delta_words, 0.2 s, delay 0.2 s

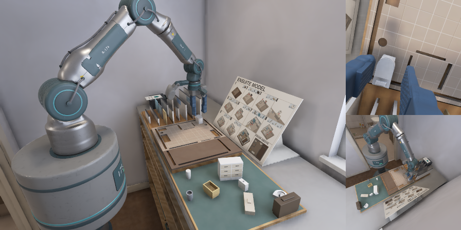R 88 454 1030, 0 100 -1, -95 0 -30, 40. Base. Camera 562, -3 41 91, 100 7 0

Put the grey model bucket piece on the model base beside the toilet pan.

R left 19 up 9 near 116 tipaway 0 B500500500
